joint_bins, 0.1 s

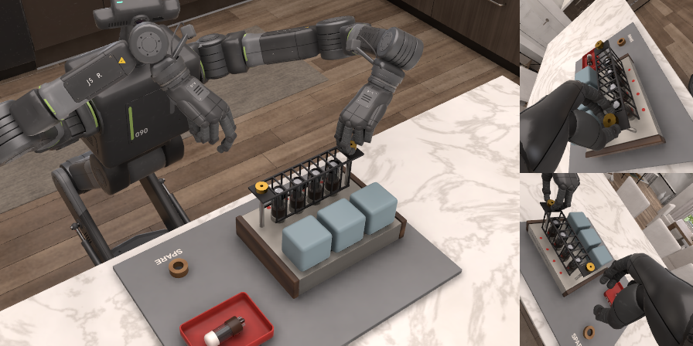R joints 140 33 -83 96 103 -87 45, 448 -70 282, 0 0 -100, 91 41 0, 35, tips 14 22 124, 24 72 125, 6 72 126, -10 40 66, -21 39 60. L joints 118 40 -83 62 127 -93 -52, 554 218 185, 0 -1 -100, -11 99 -1, 14, tips 21 -31 124, 24 -63 126, 5 -59 125, -10 -42 57, -22 -42 51. Torso joints 198. Base. Camera 1252 -612 1076, -57 47 -67, 64 77 -1

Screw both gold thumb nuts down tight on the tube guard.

128 128 128 128 128 128 128 94 128 128 128 128 128 128 128 128 128 128 128 128 128 128 128 128 128 128 128 128 128 128 38 130 132 129 128 125 128 128 126 128 128 128 128 128 128 128 128 128 128 128
